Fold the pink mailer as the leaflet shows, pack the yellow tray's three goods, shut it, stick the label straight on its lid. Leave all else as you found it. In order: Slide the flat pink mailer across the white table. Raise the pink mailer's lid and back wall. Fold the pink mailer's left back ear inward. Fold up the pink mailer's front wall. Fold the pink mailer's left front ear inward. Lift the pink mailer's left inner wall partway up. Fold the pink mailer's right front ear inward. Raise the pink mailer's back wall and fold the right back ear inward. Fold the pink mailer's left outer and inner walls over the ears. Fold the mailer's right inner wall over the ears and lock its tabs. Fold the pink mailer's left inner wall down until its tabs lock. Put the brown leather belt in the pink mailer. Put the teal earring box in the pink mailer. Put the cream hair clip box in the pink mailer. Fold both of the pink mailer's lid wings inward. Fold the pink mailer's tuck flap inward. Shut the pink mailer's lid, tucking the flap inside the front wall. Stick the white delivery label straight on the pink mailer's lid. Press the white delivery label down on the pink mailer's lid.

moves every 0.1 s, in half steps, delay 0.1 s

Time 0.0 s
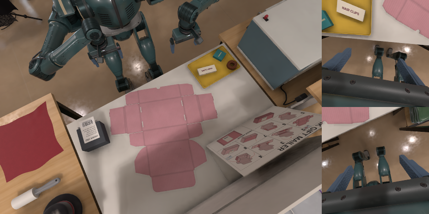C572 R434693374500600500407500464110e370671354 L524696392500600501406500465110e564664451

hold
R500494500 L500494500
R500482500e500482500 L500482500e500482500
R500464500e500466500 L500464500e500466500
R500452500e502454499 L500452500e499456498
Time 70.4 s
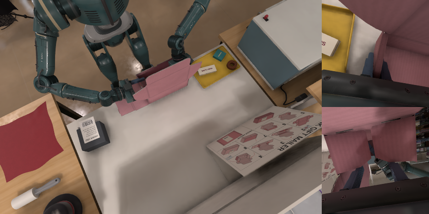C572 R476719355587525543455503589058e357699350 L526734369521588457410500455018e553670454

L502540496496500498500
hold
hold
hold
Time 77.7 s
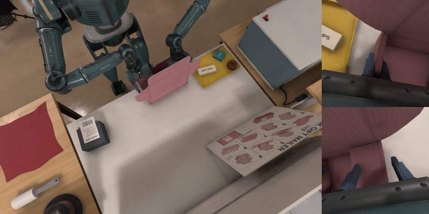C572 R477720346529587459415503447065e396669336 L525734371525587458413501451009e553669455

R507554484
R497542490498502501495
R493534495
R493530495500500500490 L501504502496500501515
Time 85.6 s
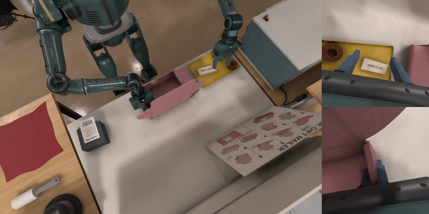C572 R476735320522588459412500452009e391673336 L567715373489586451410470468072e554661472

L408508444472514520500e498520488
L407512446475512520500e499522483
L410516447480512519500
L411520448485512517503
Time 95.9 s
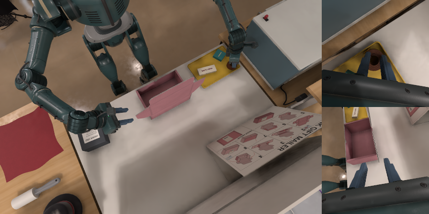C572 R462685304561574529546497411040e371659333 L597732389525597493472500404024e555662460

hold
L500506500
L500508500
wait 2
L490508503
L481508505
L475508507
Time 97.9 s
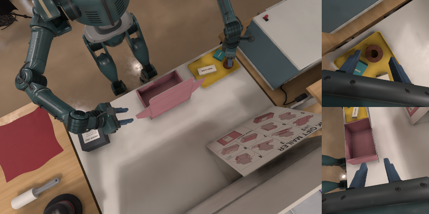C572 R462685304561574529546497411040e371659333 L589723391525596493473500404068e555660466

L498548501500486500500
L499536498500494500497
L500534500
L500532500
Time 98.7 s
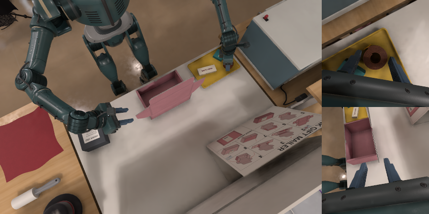C572 R462685304561574529546497411040e370659333 L589736391526597495481500402065e555662463

L500500500500500500460
L500500500500500500460
L500500500500500500460
L500500500500500500490
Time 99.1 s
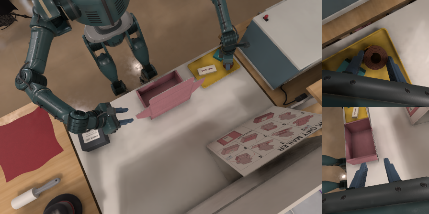C572 R462685304561574529546497411040e370659333 L589736391526596495481500402054e555662463

L500500500500500500490
L500494500500500500490
L500470500
L500444500
L500428500
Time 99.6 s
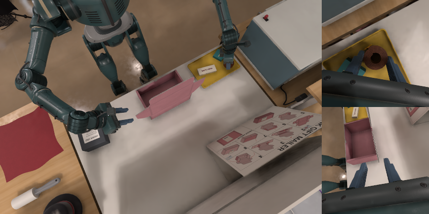C572 R462685304561574529546497411040e371659333 L589730391526596495481500402054e555661464

L500432500
L500456500
hold
hold
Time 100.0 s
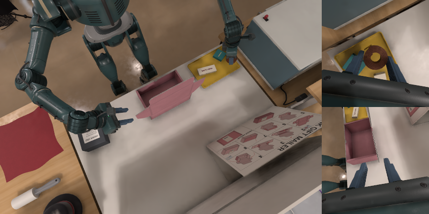C572 R462685304561574529546497411040e370659333 L589721391526597495481500402054e555658465

hold
hold
L453472477500526500500
L404448452500552500500e502478499
Re497492500 L375446439500564500500
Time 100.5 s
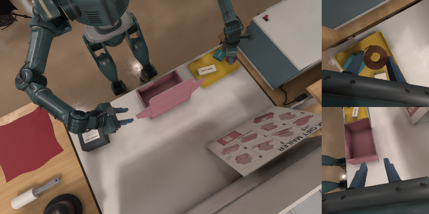C572 R462685304561574529546497411040e371659333 L580716386525596491464500407054e555656465

L371466437500564500500
L369484434500566500500
L369490434500564500500
L368494432501558502500e494494435
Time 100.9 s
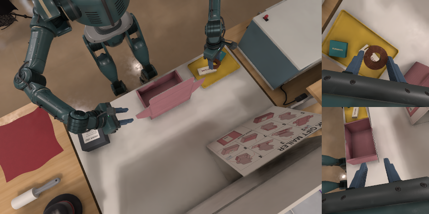C572 R462685304561574529546497411040e370658333 L553711373518596481426501432054e555656457

L368494430500550503500
L373496423498530501500
L376500418
L378502414
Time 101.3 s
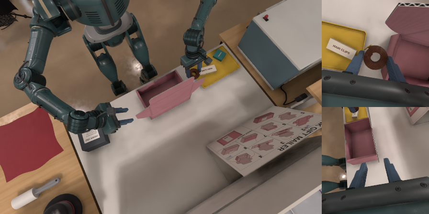C572 R462685304561574529546497411040e370658333 L527710357513597477412500452054e550656438

L381502417e444496383
L381500417
L382502418
L393518425500500503500
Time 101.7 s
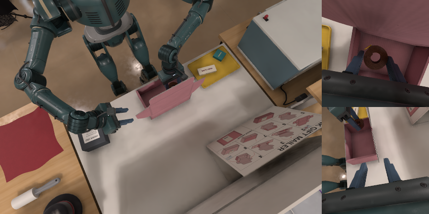C572 R462685304561574529546497411040e370658333 L505710341513597477413500451054e536656414

L414542439
L453584464e453538461
L481616487
L500598500
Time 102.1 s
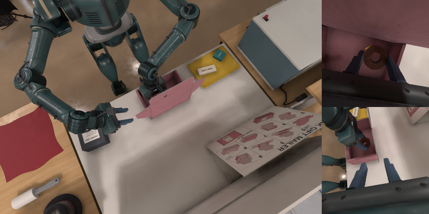C572 R462685304561574529546497411040e370657333 L490722330513597478413500451054e525663404

L504558502
L503530500
L501526502500500500514
L501516502500500500511
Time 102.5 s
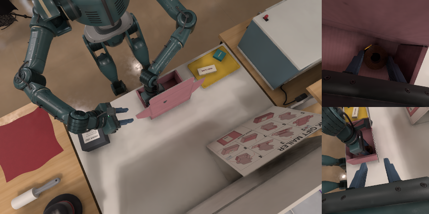C572 R462685304561574529546497411040e370657333 L490735331512597477413500452054e524668404

hold
hold
L500490500
L502440499
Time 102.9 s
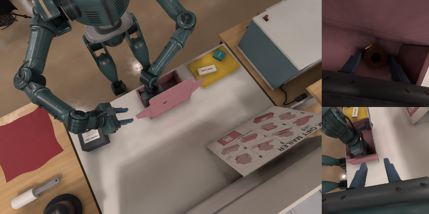C572 R462685304561574529546497411040e370657333 L490735331512597477412500452065e524669404

L506388501e516438500
L527382517500496500500
L552410538502492499500
L585450560502488499500
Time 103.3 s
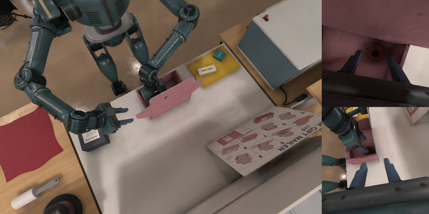C572 R462685304561573529546497411040e370658333 L493716333513596477413499450065e531657408

L609480577500486500503
L621494585500484500500e579496606
L625496587500484500500e567492608
L622496586502484499500e556492609
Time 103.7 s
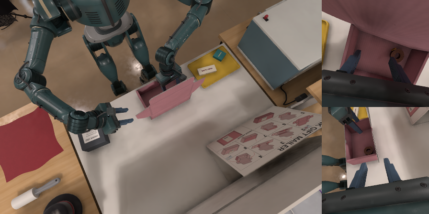C572 R462685304561574530546497411040e370657333 L515711349515596478419499442068e546655428

L623500588502484499500e547496614
L619502589502484499500
L615512594502482499500
L611520598500482500500
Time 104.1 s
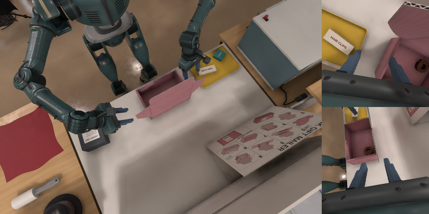C572 R462685304561573529546497411040e370657333 L543711370518596481427500431068e554655452

L608526601500484500500
L607528603502484499500
L606528602502484499500
L605528600502484499500
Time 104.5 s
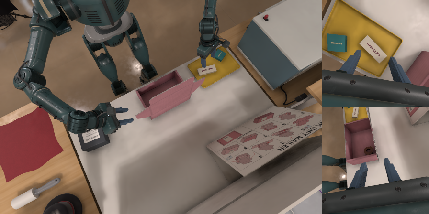C572 R462685304561573529546497411040e370657333 L565717391520596483436500423068e554657475

L600528597500484500500
L560516562500490500500
L523506525
hold
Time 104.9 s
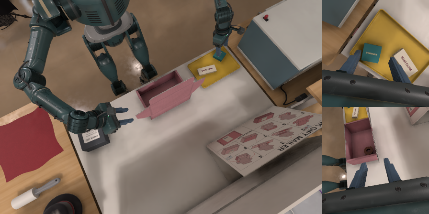C572 R462685304561574529546497411040e370657333 L579721405521597484442499419068e552656486

hold
hold
hold
L497530503
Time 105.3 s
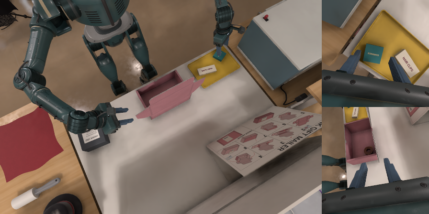C572 R462685304561574529546497411040e370657333 L579721405521597485442500419068e552657486

L494560505
L497562505
L498544501500502500500
L500534500e504500489
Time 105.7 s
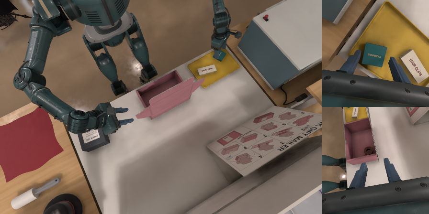C572 R462685304561574529546497411040e370657333 L578733406521597485441500419068e552659485

L500530500
L500518500
hold
hold
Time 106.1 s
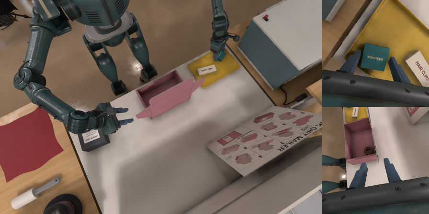C572 R462685304561574529546497411040e370657333 L578736406521597485441500419068e553658484

L500500500500500500460
L500500500500500500460
L500500500500500500460
L500500500500500500460
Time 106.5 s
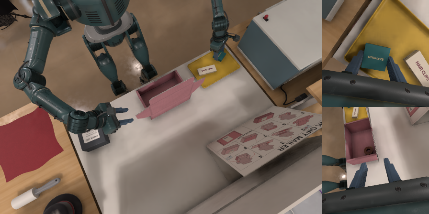C572 R462685304561574529546497411040e370657333 L578736406521597485441500419053e553658484

L500494500500500500490
L500470500500500500490
L500444500500500500490
L500428500
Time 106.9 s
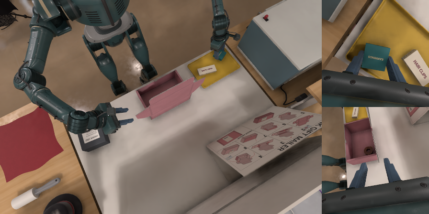C572 R462685304561574529546497411040e370657333 L578730406521596484441500419053e552657485

L500434500
L500456500
L500484500
hold
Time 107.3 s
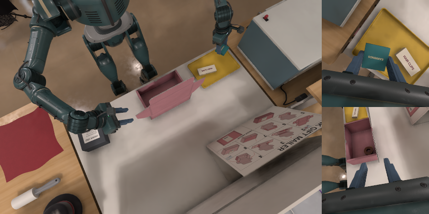C572 R462685304561574529546497411040e370657333 L578721406521597485441500419053e552656487

hold
L467476465500512500500
L430452430500524500500
L407450405500530500500
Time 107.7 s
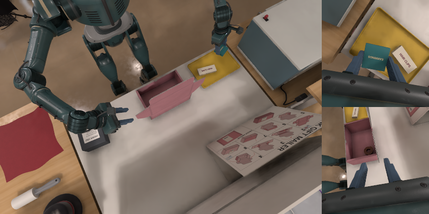C572 R462685304561574529546497411040e370657333 L569714396519597482433500426053e553656482

L407468405500530500500e515492421
L406482404500530500500
L403488403500530500500
L400494403498530501500
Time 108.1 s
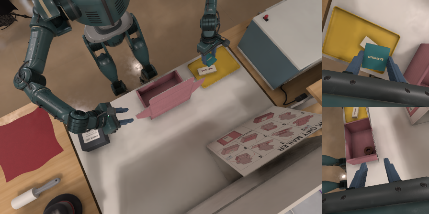C572 R462685304561574529546497411040e370657333 L552711379516597480420501440053e555655464

L400494403498528501500
L399496404498518501500e482496389
L396498407
L397500411500502500500
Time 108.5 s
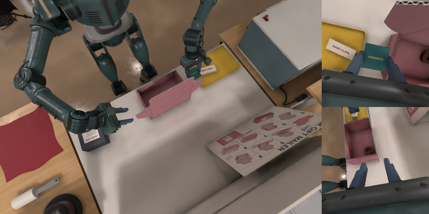C572 R462685304561574529546497411040e370658333 L531710359513597477413500451053e551655441

L398506413
L414524426
L429548442498500501500
L461588468e471536462
